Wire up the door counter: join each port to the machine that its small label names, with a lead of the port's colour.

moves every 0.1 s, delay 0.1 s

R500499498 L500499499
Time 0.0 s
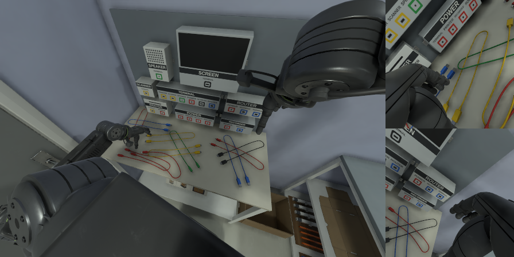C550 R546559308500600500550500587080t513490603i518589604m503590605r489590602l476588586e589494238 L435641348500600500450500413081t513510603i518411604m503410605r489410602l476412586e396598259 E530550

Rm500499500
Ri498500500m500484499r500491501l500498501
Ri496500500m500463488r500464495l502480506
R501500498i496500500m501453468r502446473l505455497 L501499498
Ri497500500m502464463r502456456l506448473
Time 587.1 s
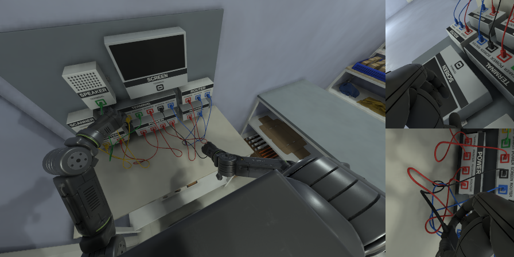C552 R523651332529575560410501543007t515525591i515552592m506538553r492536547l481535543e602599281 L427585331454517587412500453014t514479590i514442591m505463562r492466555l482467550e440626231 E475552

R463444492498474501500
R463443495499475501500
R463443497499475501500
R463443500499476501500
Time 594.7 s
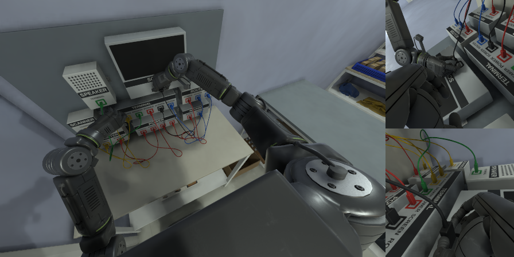C552 R461597386475580554410501456007t518525591i515553592m506538553r492536547l482535543e547577330 L427585331454517587412500453014t514479590i514442591m505463562r492466555l482467550e440626232 E475552

R499500505507500503500
R498500506507500503500
R498500507505500502500
hold
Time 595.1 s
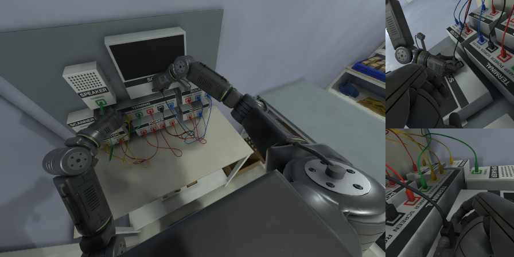C552 R460597386472576559410501456007t517525591i515553592m506538553r492536547l482535543e549579330 L427584331454517587412500453014t514479590i514442591m505463562r492466555l482467550e440626232 E475552

hold
hold
R499500503
R500500500
R501500499
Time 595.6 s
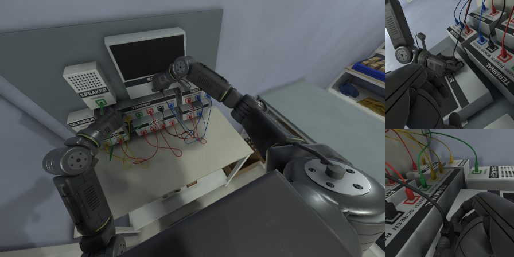C552 R460597387472576559410501456007t517525591i515553592m506538553r492536547l482535543e549579330 L427584331454517587412500453014t514479590i514442591m505463562r492466555l482467550e440626232 E475552

R501500498
hold
Rt499526482l500500499
hold
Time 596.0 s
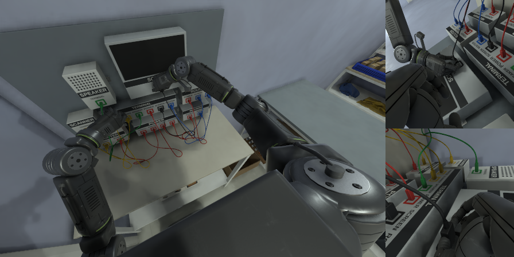C552 R461597385472576559410501456007t517525591i515553592m506538553r492536547l482535543e551579328 L427585331454518587412500453014t514479590i514442591m505463562r492466555l482467550e441626231 E475552

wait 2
Rt500520488i505478485
Rt499508496i501491496
Rt500499500i500501500
Rt500499500
Rt500498500i500502500
